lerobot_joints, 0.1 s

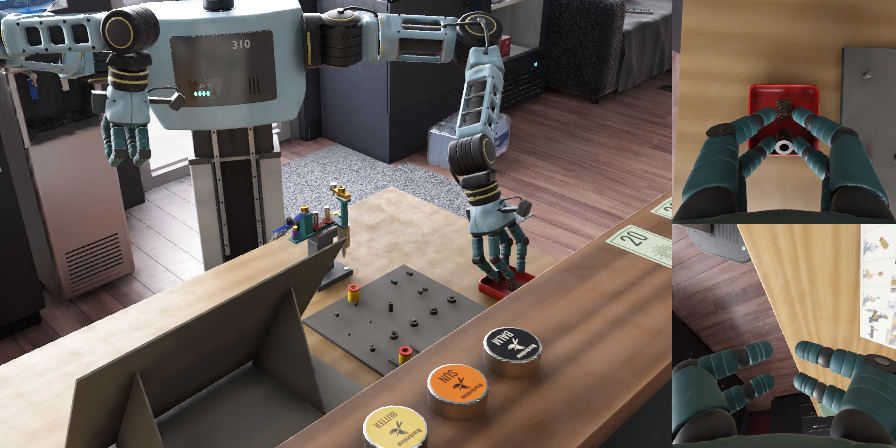R joints 117 41 -96 108 -75 104 -130, 429 -171 1120, 5 -20 -98, 96 26 0, 18, tips 19 -17 109, 19 17 109, -19 17 109, -19 -17 109. L joints 84 86 -108 108 -124 56 -19, 457 478 863, 34 25 -91, 58 -81 0, 16, tips 19 16 131, 19 -16 131, -19 -16 131, -19 16 131. Torso joints 713. Base. Camera 1593 21 1639, -86 11 -49, 14 99 -3
{"right_j1.pos": 116.6, "right_j2.pos": 41.3, "right_j3.pos": -95.7, "right_j4.pos": 108.3, "right_j5.pos": -75.1, "right_j6.pos": 104.4, "right_j7.pos": -129.6, "right_grip.pos": 16, "right_thumb_x.pos": 18.6, "right_thumb_y.pos": -17.1, "right_thumb_z.pos": 108.6, "right_index_x.pos": 18.6, "right_index_y.pos": 17.4, "right_index_z.pos": 108.8, "right_middle_x.pos": -18.6, "right_middle_y.pos": 17.4, "right_middle_z.pos": 109.2, "right_ring_x.pos": -18.6, "right_ring_y.pos": -17.2, "right_ring_z.pos": 109.2, "left_j1.pos": 84.0, "left_j2.pos": 86.3, "left_j3.pos": -108.4, "left_j4.pos": 108.0, "left_j5.pos": -124.2, "left_j6.pos": 56.4, "left_j7.pos": -18.7, "left_grip.pos": 14, "left_thumb_x.pos": 18.7, "left_thumb_y.pos": 16.1, "left_thumb_z.pos": 131.4, "left_index_x.pos": 18.6, "left_index_y.pos": -16.0, "left_index_z.pos": 131.4, "left_middle_x.pos": -18.6, "left_middle_y.pos": -15.6, "left_middle_z.pos": 131.1, "left_ring_x.pos": -18.6, "left_ring_y.pos": 16.3, "left_ring_z.pos": 131.0, "t1.pos": 712.6, "forward.pos": 0.0, "left.pos": 0.0, "turn_left.pos": 0.0}

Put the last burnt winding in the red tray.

{"right_j1.pos": 116.6, "right_j2.pos": 41.4, "right_j3.pos": -95.7, "right_j4.pos": 108.3, "right_j5.pos": -75.1, "right_j6.pos": 104.4, "right_j7.pos": -129.6, "right_grip.pos": 16, "right_thumb_x.pos": 18.6, "right_thumb_y.pos": -17.2, "right_thumb_z.pos": 108.5, "right_index_x.pos": 18.6, "right_index_y.pos": 17.5, "right_index_z.pos": 108.7, "right_middle_x.pos": -18.6, "right_middle_y.pos": 17.6, "right_middle_z.pos": 109.3, "right_ring_x.pos": -18.6, "right_ring_y.pos": -17.4, "right_ring_z.pos": 109.3, "left_j1.pos": 83.4, "left_j2.pos": 86.0, "left_j3.pos": -108.7, "left_j4.pos": 107.6, "left_j5.pos": -124.7, "left_j6.pos": 55.6, "left_j7.pos": -18.1, "left_grip.pos": 24, "left_thumb_x.pos": 18.7, "left_thumb_y.pos": 22.0, "left_thumb_z.pos": 131.4, "left_index_x.pos": 18.6, "left_index_y.pos": -21.3, "left_index_z.pos": 131.4, "left_middle_x.pos": -18.6, "left_middle_y.pos": -15.6, "left_middle_z.pos": 128.1, "left_ring_x.pos": -18.6, "left_ring_y.pos": 15.3, "left_ring_z.pos": 128.0, "t1.pos": 712.7, "forward.pos": 0.0, "left.pos": 0.0, "turn_left.pos": 0.0}
